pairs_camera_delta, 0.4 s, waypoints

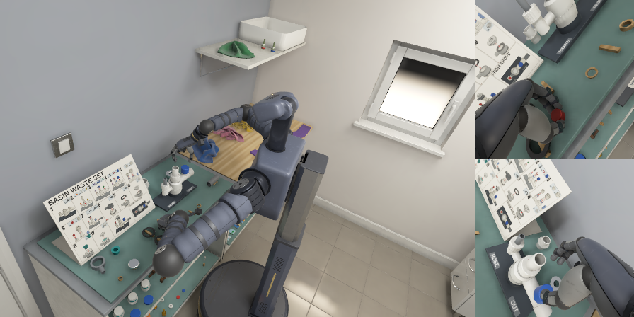R -280 5 1491, -15 81 57, -99 -9 -12, 54, tips 15 13 124, 24 82 125, 6 82 125, -10 40 65, -21 39 59. L -314 342 1368, -15 81 57, 60 53 -60, 16, tips 16 -32 124, 23 -64 125, 6 -63 124, -10 -40 62, -21 -39 56. Base. Camera 1131, 14 -81 -57

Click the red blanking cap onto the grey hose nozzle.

R: position x=+39 y=+6 z=+51 rotation rx=+1.1 ry=-6.9 rz=-5.2 grip=+3 thumb thumb_x=+0 thumb_y=-2 thumb_z=+0 index index_x=+0 index_y=+1 index_z=+0 middle middle_x=+0 middle_y=+1 middle_z=+1 ring ring_x=+0 ring_y=+0 ring_z=+1 little little_x=+0 little_y=+0 little_z=+0 | L: position x=+1 y=-1 z=+0 rotation rx=+0.0 ry=-0.2 rz=+0.0 grip=-15 thumb thumb_x=+1 thumb_y=-18 thumb_z=-7 index index_x=-2 index_y=+12 index_z=-3 middle middle_x=+0 middle_y=+10 middle_z=-4 ring ring_x=+0 ring_y=+0 ring_z=-4 little little_x=+0 little_y=+0 little_z=-2 | base forward=+0 left=+0 turn_left=+0.0
